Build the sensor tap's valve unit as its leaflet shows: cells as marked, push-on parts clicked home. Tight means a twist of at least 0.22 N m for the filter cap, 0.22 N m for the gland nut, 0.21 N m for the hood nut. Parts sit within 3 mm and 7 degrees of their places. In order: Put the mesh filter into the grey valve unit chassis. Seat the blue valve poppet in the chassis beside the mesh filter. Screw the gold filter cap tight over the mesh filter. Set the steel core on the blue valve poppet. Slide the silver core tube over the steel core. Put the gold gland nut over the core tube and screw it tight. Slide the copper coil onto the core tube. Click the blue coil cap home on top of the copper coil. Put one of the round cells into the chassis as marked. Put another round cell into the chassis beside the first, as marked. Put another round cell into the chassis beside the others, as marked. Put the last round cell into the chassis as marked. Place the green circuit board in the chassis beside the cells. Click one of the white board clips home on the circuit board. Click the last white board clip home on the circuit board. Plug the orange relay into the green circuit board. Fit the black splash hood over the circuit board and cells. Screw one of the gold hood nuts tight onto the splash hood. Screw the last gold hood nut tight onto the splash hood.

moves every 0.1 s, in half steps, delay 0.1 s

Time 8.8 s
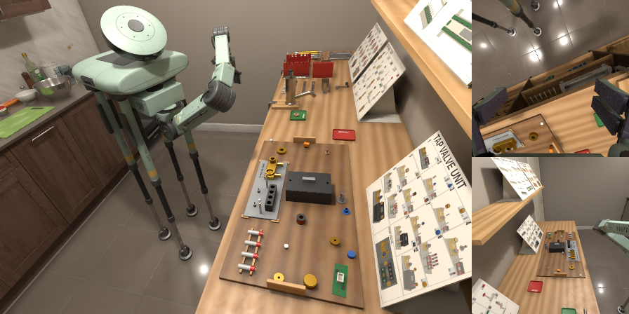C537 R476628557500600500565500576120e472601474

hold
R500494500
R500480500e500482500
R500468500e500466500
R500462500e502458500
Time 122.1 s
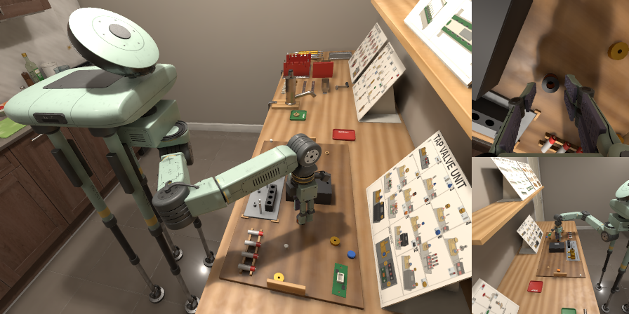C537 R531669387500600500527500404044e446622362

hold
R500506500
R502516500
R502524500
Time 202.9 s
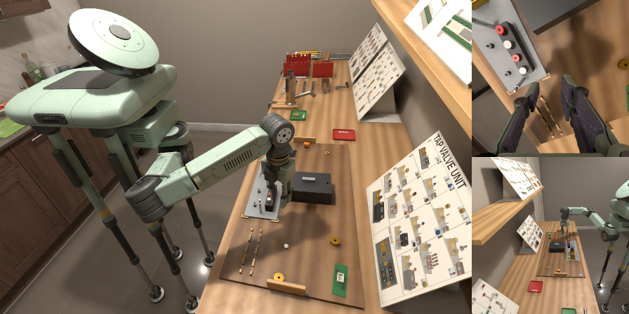C537 R518653383500600501578501438034e434615362

R574512381498478500500e549492510
R574512379498478498500
R576516377498478498500
R574518379498478498500
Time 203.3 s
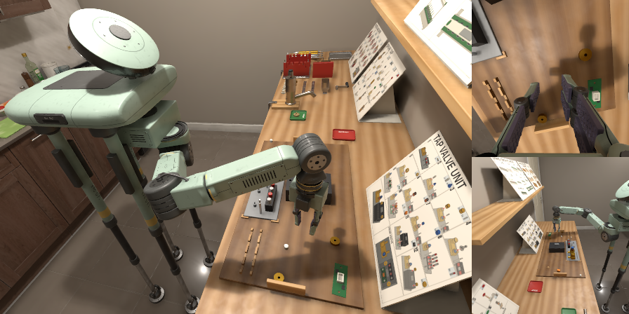C537 R534655359499600502587501451034e447615364

R570534390498480498500
R558562410495484497500
R544576429495488497500
R526564458496492499500
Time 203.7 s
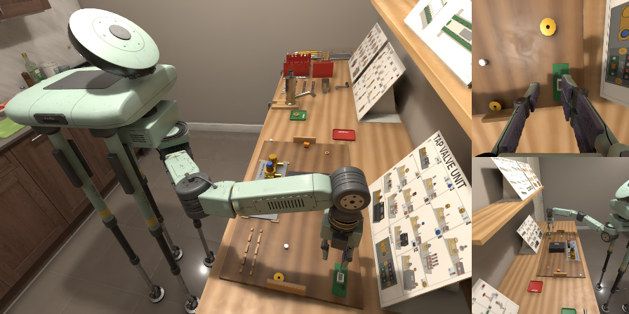C537 R546665339499600502592501462034e462622367

R514542481
R505520493
hold
hold
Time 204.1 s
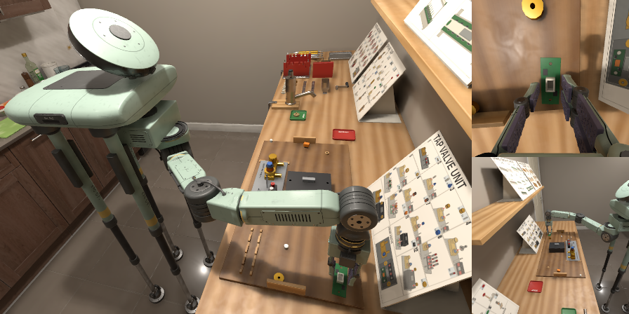C537 R547671337500600500593500463034e464625367

hold
R500516500
R500528500500500500476
R500522500
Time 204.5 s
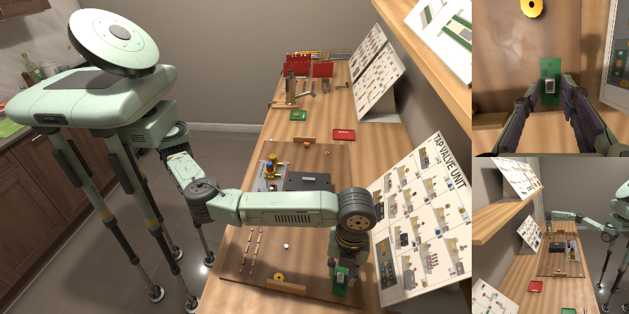C537 R547674337500600500593500463034e463626367

hold
R500500500
hold
hold
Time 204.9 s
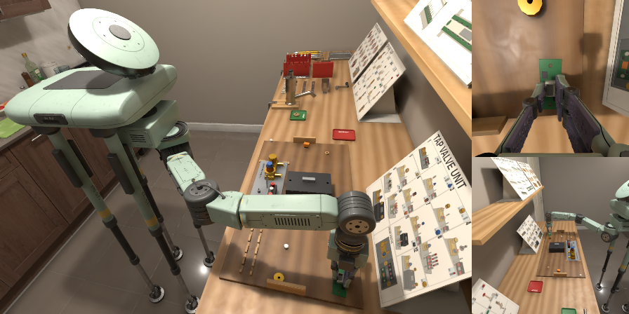C537 R547675337500600500593500463016e463627367

hold
R500502500500500500494
hold
hold
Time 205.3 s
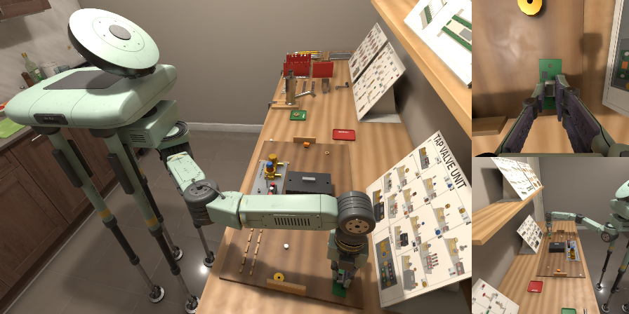C537 R547675337500600500593500463015e463627367

hold
hold
R495482507
R487458517
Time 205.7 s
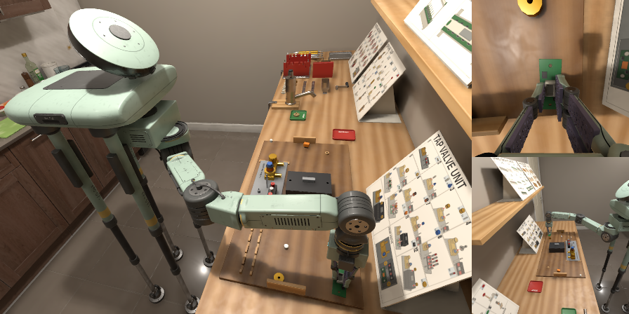C537 R547674337500600500593500463015e463626367

R475430536
R463416557502498500500
R453420576502496500500
R442434590502496502500
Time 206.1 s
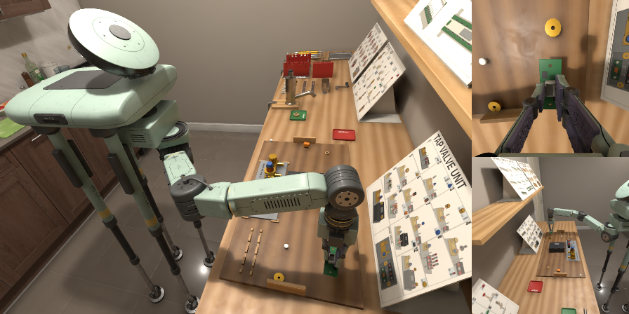C537 R540658348501600499594499465015e453618365

R434456600502496502500
R431470607502496502500
R428476612502496502500
R428478612503496503500
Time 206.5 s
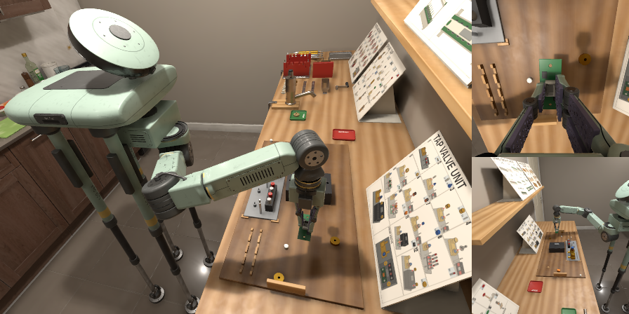C537 R526651370501600499594498467015e438613363

R430478610503496503500
R430478610502496502500
R430478610502496502500
R428482612502496502500
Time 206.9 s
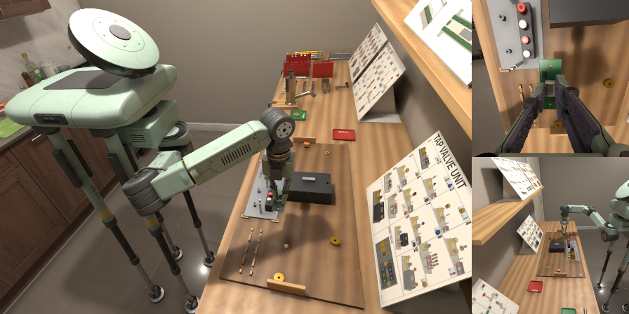C537 R511646393501600498595499470015e429608364

R431498607
R437520598504496501500
R456546569
R476564538
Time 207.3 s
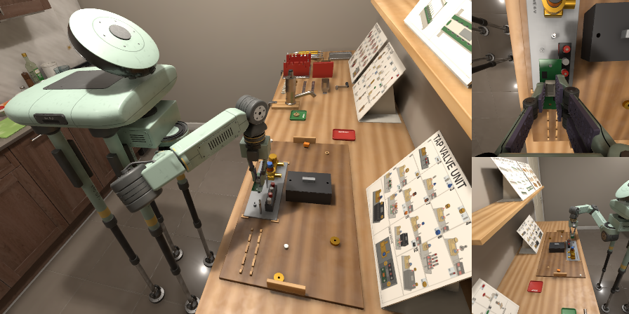C537 R499650412501600499596499473015e425607364

R490568519502500502500
R497558507
R500546502
R500538500
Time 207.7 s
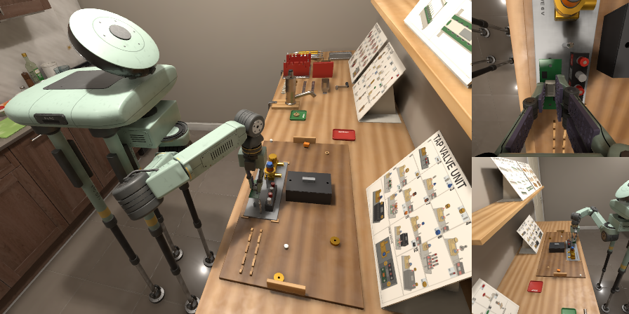C537 R497662415500600500596500473015e425612362

R498524500
R500508500
hold
hold
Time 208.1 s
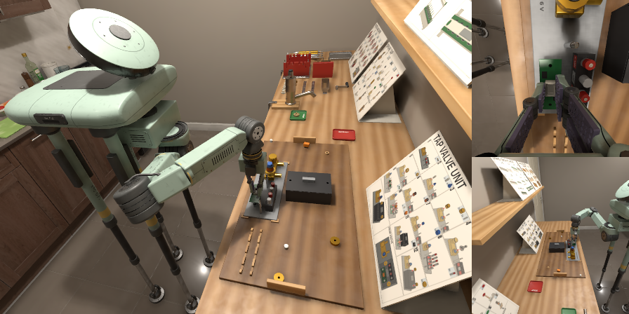C537 R497665415500600500596500473015e425614362

R500502500
R500506500
R500510500
R500512500
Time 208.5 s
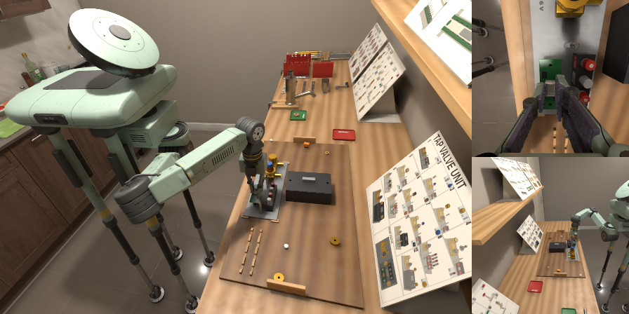C537 R497666415500600500596500473015e425614361

R500512500
R500512500
R500510500
R500510500
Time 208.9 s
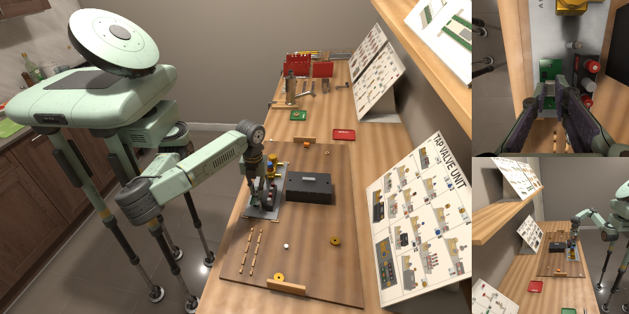C537 R497669415500600500596500473015e425615361

R500508500
hold
R500500500
hold
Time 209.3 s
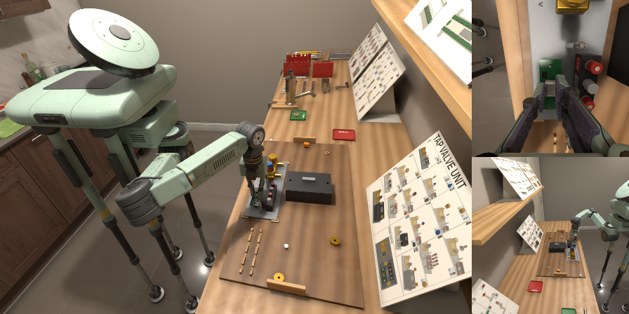C537 R497670415500600500596500473015e425616361

hold
hold
hold
hold
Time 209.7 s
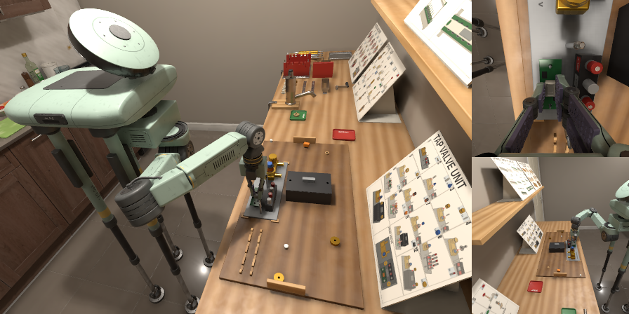C537 R497670415500600500596500473015e425616361

R500500500500500500510
R502500500500500500509
hold
R500500500
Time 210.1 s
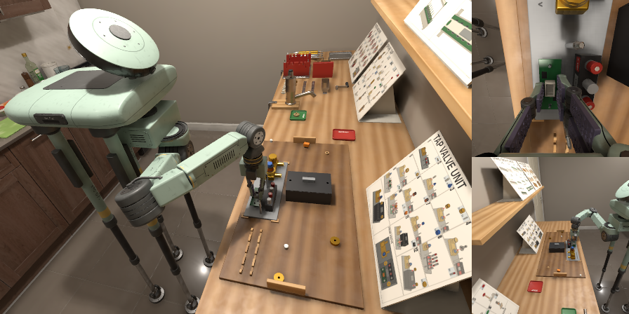C537 R498670415500600500596500473024e425616361

R500496500
R500478498
R503456493500500500506
R509430474500504500500
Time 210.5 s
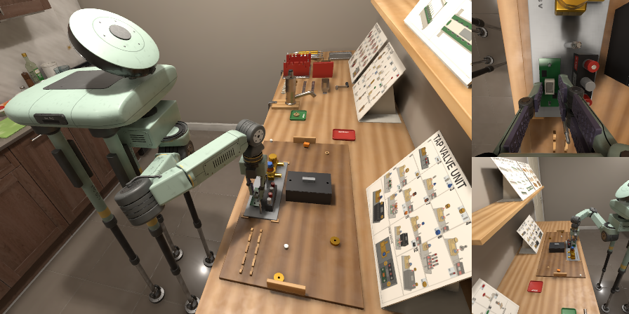C537 R498665414500600500596500473025e425614362

R518416449500508502500
R528428422500510502500
R536450400500512500500
R542486384500514500500
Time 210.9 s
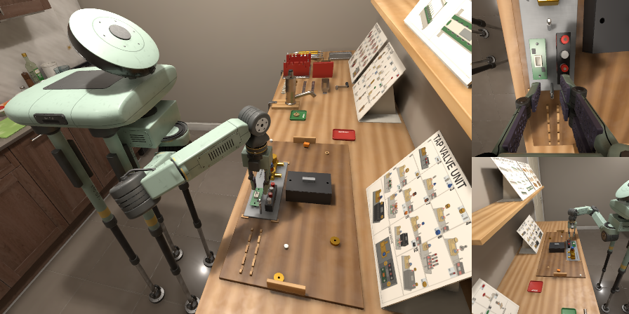C537 R503650399500600501594500466030e423611363

R542520382498516500500
R541544387498516500500
R540556391498514500500
R534568404498512498500
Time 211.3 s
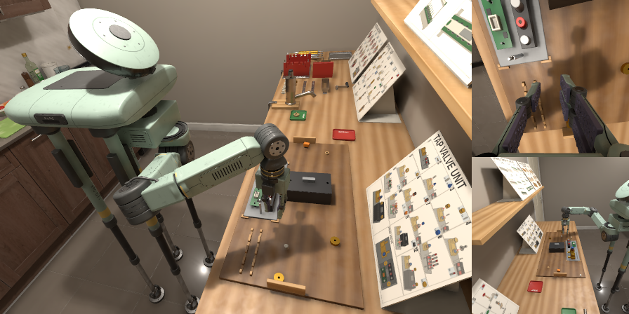C537 R511657375499600501590501456030e425616361

R530576420498510498500
R518566449498506498500
R511548473
R504528491498502498500
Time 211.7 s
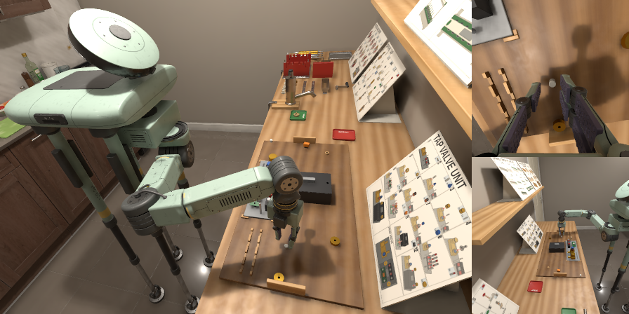C537 R516670363500600501587501451030e427623359

hold
R500502500
hold
R500502500
